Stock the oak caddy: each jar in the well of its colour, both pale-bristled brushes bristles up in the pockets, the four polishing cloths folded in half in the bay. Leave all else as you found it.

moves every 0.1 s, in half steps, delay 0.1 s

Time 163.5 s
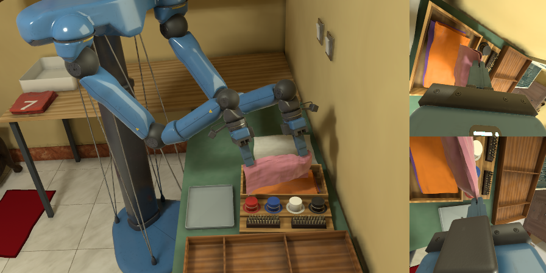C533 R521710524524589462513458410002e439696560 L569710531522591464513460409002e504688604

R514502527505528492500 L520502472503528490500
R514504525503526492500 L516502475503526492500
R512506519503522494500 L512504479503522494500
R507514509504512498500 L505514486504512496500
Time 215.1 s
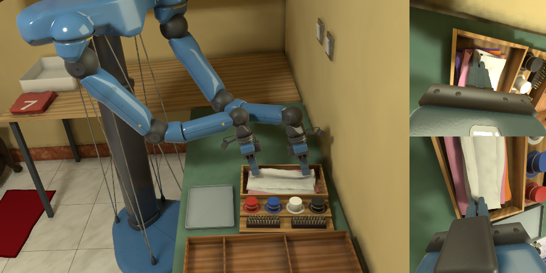C533 R529745555522593471490473404008e436699572 L575745549520594473490475404002e501697615

R499500514 L502498506
R499498512 L502496506
R499498512 L500498504
R501500510 L500498502
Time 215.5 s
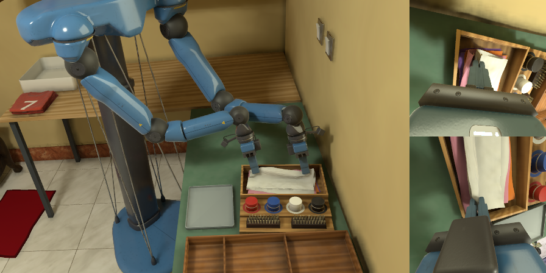C533 R529745558522593471490473404008e436699573 L576745551520594473490475404002e501698616

R501500508 L502498502
hold
hold
hold
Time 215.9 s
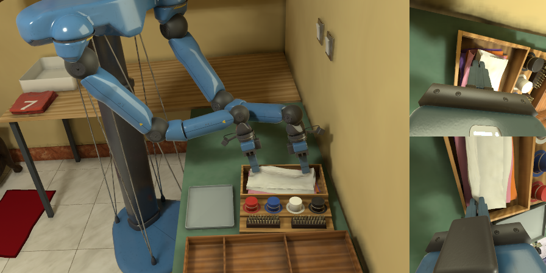C533 R529746559522593471490473404008e437699574 L576745551520594473490475404002e501698616

R498500498500500500514 L500498500500500500516
R498500496
hold
hold
hold
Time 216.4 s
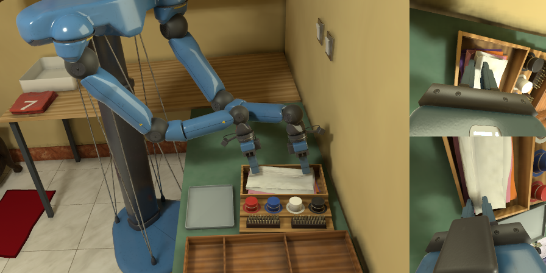C533 R529746559522593471490473404022e436699573 L576745551520594473490475404018e501698616

R500498500
R500494500 L498494500
R500488500 L498490502
R500480498 L500482502
R500474498 L500476504
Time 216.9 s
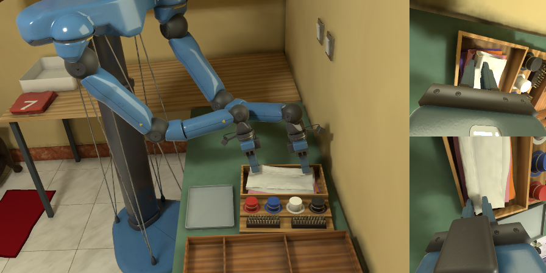C533 R529743558522593471490473404022e437699573 L576743552520594473490475404018e501698616

R500470498 L500470504
R498470498 L500472502
R498470496 L500472500
R500472496 L500474500
